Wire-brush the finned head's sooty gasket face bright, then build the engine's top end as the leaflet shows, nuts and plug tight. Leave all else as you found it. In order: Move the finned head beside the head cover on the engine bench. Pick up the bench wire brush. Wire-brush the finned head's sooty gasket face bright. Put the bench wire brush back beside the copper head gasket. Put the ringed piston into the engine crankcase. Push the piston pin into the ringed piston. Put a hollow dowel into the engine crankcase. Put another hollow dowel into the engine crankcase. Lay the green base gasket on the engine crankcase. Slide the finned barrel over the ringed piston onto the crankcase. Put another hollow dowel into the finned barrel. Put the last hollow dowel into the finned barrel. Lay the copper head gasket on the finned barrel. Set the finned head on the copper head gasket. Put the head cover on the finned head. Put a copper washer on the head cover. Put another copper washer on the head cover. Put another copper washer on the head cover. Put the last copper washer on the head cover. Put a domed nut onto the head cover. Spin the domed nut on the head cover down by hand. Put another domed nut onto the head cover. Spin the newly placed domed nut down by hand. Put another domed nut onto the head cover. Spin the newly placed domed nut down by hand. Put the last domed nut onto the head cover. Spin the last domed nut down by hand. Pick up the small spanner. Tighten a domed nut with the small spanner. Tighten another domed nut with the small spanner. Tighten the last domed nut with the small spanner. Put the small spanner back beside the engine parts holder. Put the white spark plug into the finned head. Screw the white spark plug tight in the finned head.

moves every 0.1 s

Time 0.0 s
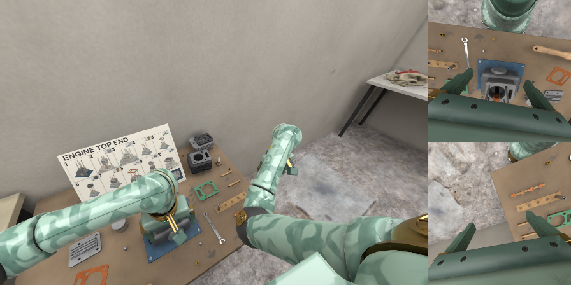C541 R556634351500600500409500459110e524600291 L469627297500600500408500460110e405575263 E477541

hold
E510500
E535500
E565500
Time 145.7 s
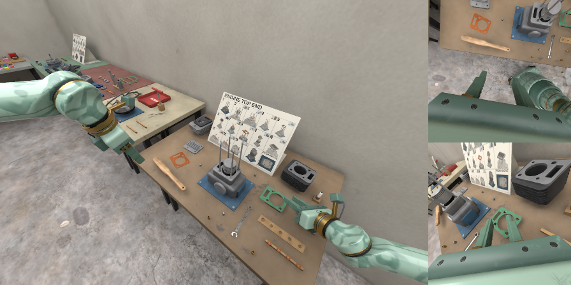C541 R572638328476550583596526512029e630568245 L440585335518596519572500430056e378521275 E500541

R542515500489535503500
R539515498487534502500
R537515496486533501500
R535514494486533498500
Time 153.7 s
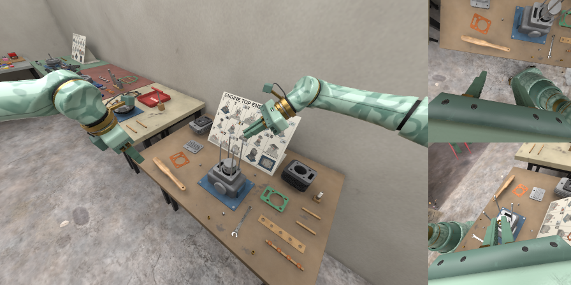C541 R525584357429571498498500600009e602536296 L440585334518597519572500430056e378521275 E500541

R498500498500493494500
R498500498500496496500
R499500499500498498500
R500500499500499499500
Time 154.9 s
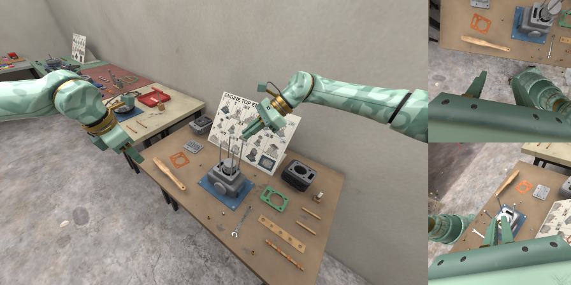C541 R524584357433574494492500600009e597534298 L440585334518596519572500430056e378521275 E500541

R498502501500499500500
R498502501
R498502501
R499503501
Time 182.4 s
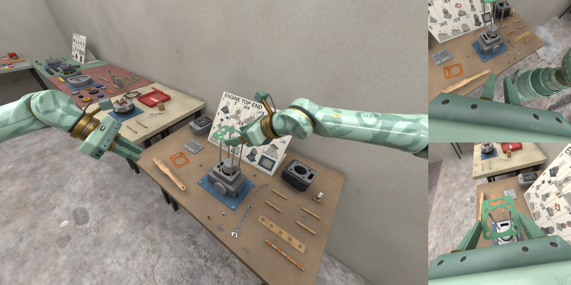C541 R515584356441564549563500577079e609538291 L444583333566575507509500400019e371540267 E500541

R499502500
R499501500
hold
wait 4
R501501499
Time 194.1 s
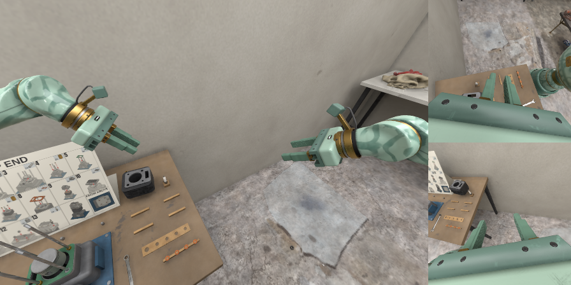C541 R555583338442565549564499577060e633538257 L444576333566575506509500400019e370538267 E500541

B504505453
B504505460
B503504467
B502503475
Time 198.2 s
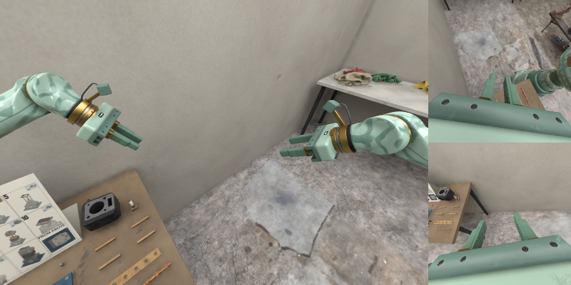C541 R555584342442565549564499577060e632550259 L444576338566574507509501400019e373548271 E500541

L500497503494491492500
L501500505489484486516
R500499499 L501508508483479482500
L502516510477476481540
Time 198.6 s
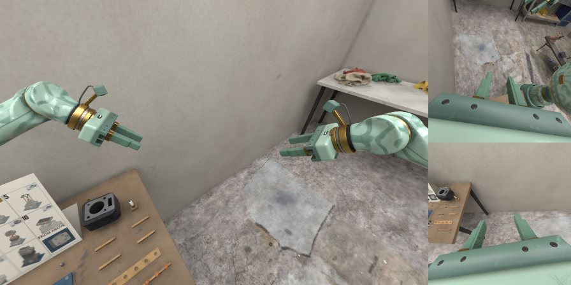C541 R555584342442565549564499577060e632550259 L445577340577563511528482406035e372551268 E500541

L502520511473475482527
L501523512470476486527
L500525512468478490500
L501527512467479495521
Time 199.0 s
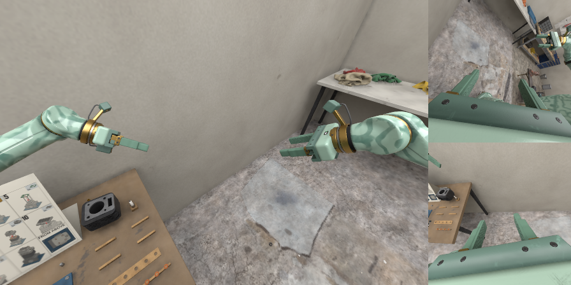C541 R555584342442565549564499577060e632550259 L445585344584552514546444432087e374558269 E500541

L501528513467479500500
L500527513467479505500
L498526512468480509500
L496525510469480513500
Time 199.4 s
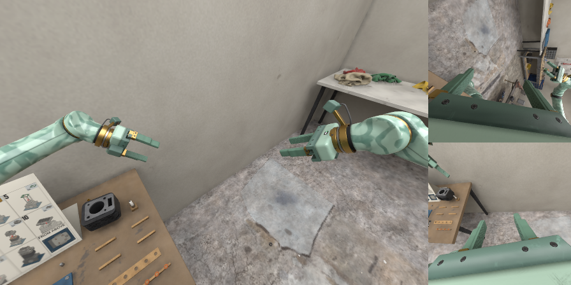C541 R555584342442565549564499577060e632550259 L445598350578562511563423488108e379559275 E500541

L494525509471479517500
L492524507472478520500
L489524504474478522500
L486523501476477523500
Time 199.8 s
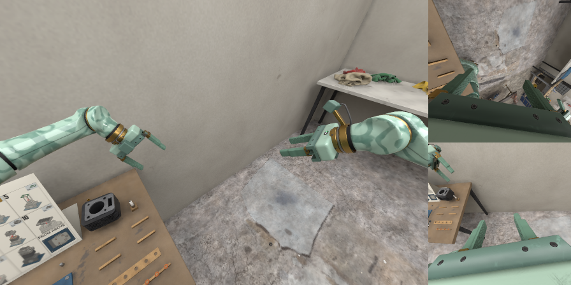C541 R555584342442565549564499577060e632550259 L442609353556583502576448538108e385555284 E500541

L482522499478476525500
L479521496481475526500
L476521493483475528500
L473521490485474529500
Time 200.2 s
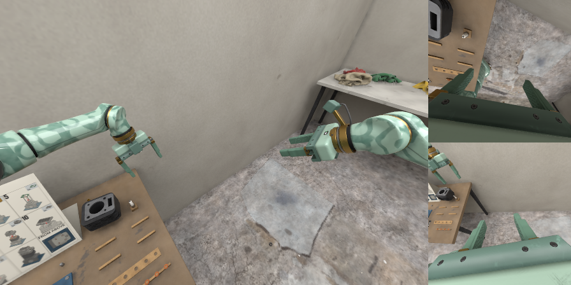C541 R555584342442565549564499577060e632550259 L434618352528596491569486571108e393551292 E500541

L470519488488474530500
L467518486491474530500
L464519482493474531500
L461518479495475532500
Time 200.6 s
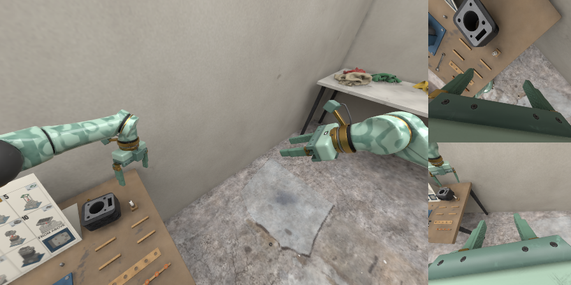C541 R555584342442565549564499577060e632550259 L419627346487596477529526592108e399550296 E500541

L459518477498476533500
L455517474500476533500
L452518470503477533500
L452516470505480532500
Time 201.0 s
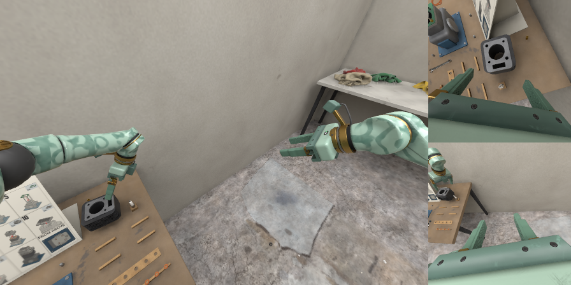C541 R555584342442565549564499577060e632550259 L400634336453582466482529594108e401553296 E500541

L457514472506483529500
L463511475506486524500
L470509479505490519500
L477507484504493514500
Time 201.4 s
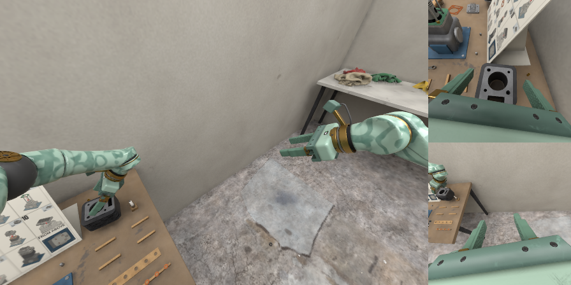C541 R555584342442565549564499577060e632550259 L384639325435564460455509589108e400558295 E500541

L484505488503496510500
L489503493502497507500
L493502495501498504500
L496501497501499502500
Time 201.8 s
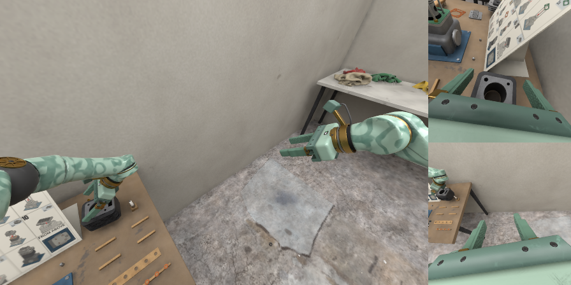C541 R555584342442565549564499577060e632550259 L379641322430558459450501587108e400560294 E500541

L498500498
L499500499500500501500
hold
hold
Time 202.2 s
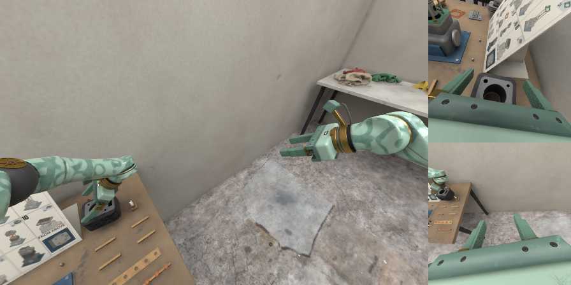C541 R555583342442565549564499577060e632550259 L378641321429557459450500586108e400561294 E500541

hold
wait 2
L506503502
L511507504500501499500
L511513504
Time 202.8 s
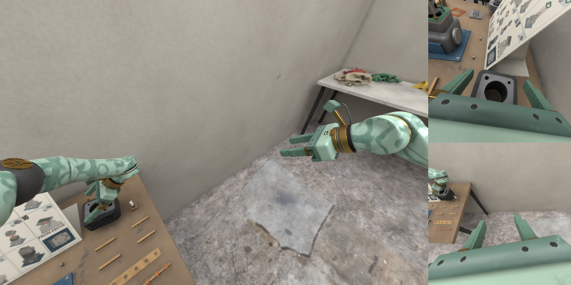C541 R555584342442565549564499577060e632550259 L381643322429557459450500587108e402562294 E500541

L507518503
L503522501501501500500
L501522500
L500518500
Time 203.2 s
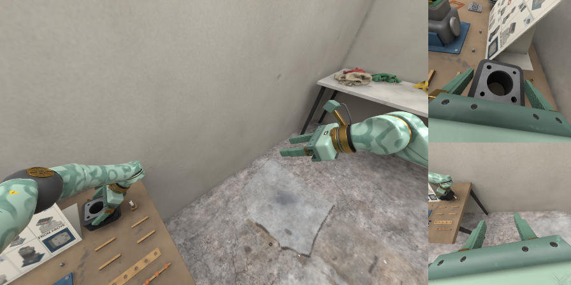C541 R555584342442565549564499577060e632550259 L383651323429558460451500587108e408570294 E500541

L500513500500500500500
L500508500
L500504500
hold
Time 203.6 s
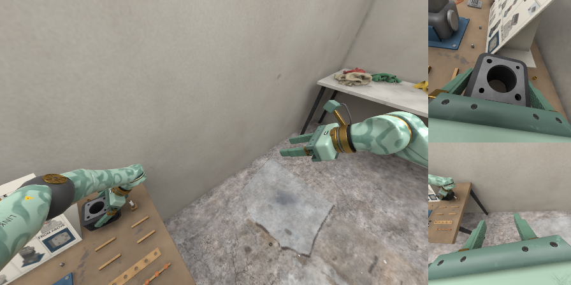C541 R555583342442565549564499577060e632550259 L383655323429558460451500587108e411573294 E500541

hold
L500500500500500500481
hold
hold
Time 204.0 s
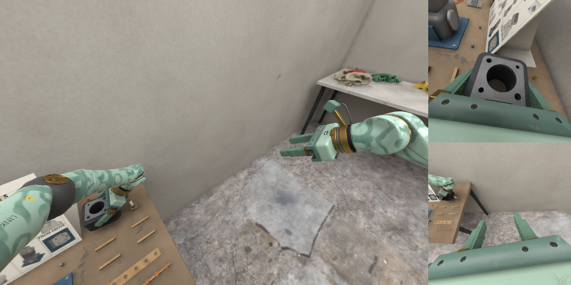C541 R555584342442565549564499577060e632550259 L383656323429558460451500587104e412574294 E500541

hold
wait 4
L500493499
L501484499500501499500
L506472500497503496500
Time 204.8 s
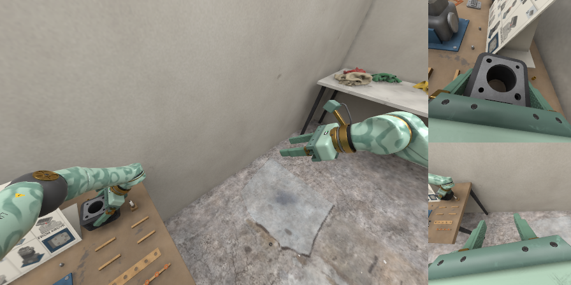C541 R555583342442565549564499577060e632550258 L383652323429559461452501588104e409571294 E500541

L514463499493506491500
L526454499487512483500
L535450498483518477500
L540451498482522473500
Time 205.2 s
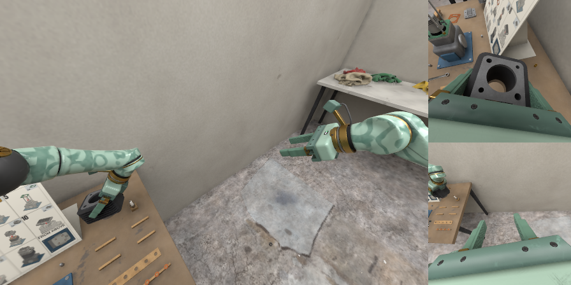C541 R555583342442565549564499577060e632550259 L394635322439569462476529593104e399554294 E500541

L541455497483524473500
L542458498485525473500
L543461499487527473500
L543464499488528474500
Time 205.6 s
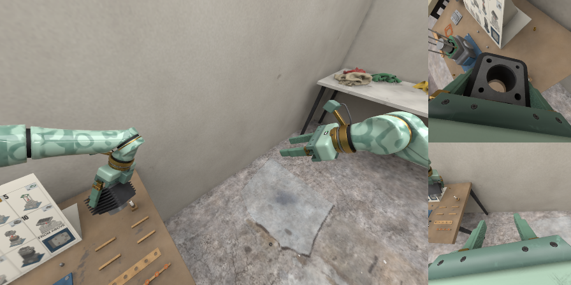C541 R555584342442565549564499577060e632550259 L411619322456583467526547584104e393541293 E500541

L544465499490530474500
L544468499493532475500
L544471500495533476500
L545474500497533477500
